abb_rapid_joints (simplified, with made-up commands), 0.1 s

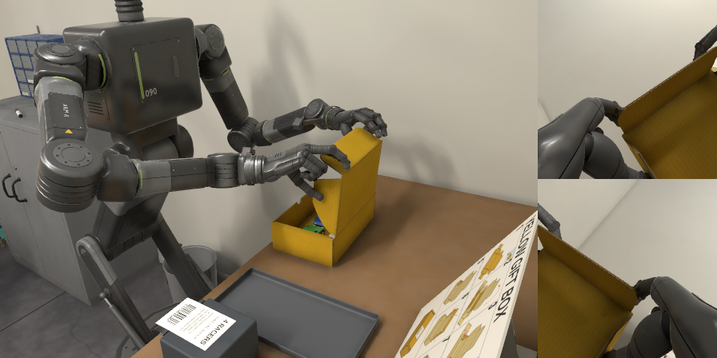R joints 65 34 -96 106 -41 -50 109, 544 0 1008, 73 37 -57, 51 26 82, 79, tips 19 1 125, 23 95 125, 6 94 125, -10 40 66, -21 39 59. L joints 5 19 5 109 66 -30 -41, 535 230 1009, 75 -31 -58, -53 23 -82, 79, tips 19 0 125, 24 -94 125, 6 -94 125, -10 -40 67, -21 -39 60. Torso joints 356. Base. Camera 928 -730 1390, -54 73 -41, 82 58 -5
T_ROB_R: MoveAbsJ [64.8,34.4,-96.2,105.7,-40.5,-50.4,108.9], v10, fine, tool0;
T_ROB_R: g_MoveTo 78.9;
T_ROB_R: Set_thumb [18.7,0.6,125.1];
T_ROB_R: Set_index [23.4,94.7,125.3];
T_ROB_R: Set_middle [6.3,94.4,125.2];
T_ROB_R: Set_ring [-9.7,40.0,65.7];
T_ROB_R: Set_little [-21.5,39.4,59.3];
T_ROB_L: MoveAbsJ [4.6,18.6,5.2,109.5,65.6,-30.3,-41.1], v10, fine, tool0;
T_ROB_L: g_MoveTo 79.3;
T_ROB_L: Set_thumb [18.7,0.1,125.0];
T_ROB_L: Set_index [23.8,-94.3,125.4];
T_ROB_L: Set_middle [6.2,-94.0,125.2];
T_ROB_L: Set_ring [-9.8,-40.0,66.6];
T_ROB_L: Set_little [-21.4,-39.3,59.7];
Set_torso [356.3];
Set_base [0.0,0.0,0.0];

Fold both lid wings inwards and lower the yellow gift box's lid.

T_ROB_R: MoveAbsJ [64.9,34.2,-96.3,105.6,-40.7,-50.7,109.2], v20, fine, tool0;
T_ROB_R: g_MoveTo 78.2;
T_ROB_R: Set_thumb [19.8,1.5,125.0];
T_ROB_R: Set_index [23.4,95.2,125.1];
T_ROB_R: Set_middle [6.4,94.6,125.2];
T_ROB_R: Set_ring [-9.7,40.0,65.8];
T_ROB_R: Set_little [-21.0,39.6,58.5];
T_ROB_L: MoveAbsJ [4.5,18.3,5.0,109.6,65.4,-30.2,-41.0], v30, fine, tool0;
T_ROB_L: g_MoveTo 77.3;
T_ROB_L: Set_thumb [20.5,-1.8,125.0];
T_ROB_L: Set_middle [6.2,-93.6,125.2];
T_ROB_L: Set_ring [-9.8,-40.0,66.7];
T_ROB_L: Set_little [-21.0,-38.5,60.0];
Set_base [0.1,0.0,0.0];
